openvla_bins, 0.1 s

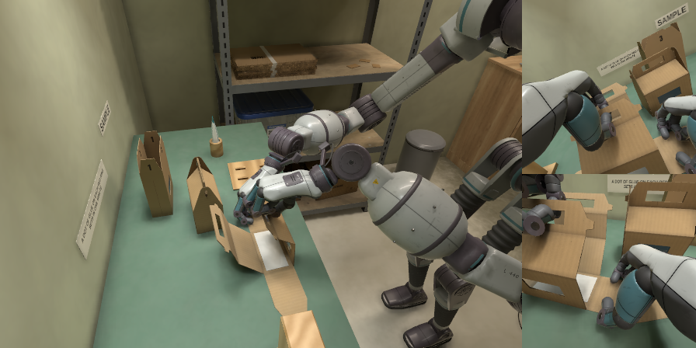R -4 145 939, 13 98 15, -97 16 -18, 20, tips 26 30 132, 26 86 133, 9 54 91. L -2 103 778, -40 71 58, 89 14 44, 0, tips 26 -51 129, 28 -66 134, 9 -56 78. Base. Camera 697, 0 -78 -62

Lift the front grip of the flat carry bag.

128 128 128 128 128 128 47 128 128 128 128 128 128 128 128 128 124 132 130 126 123 135 0 128 128 129 128 129 127 128 128 128 128 128 128
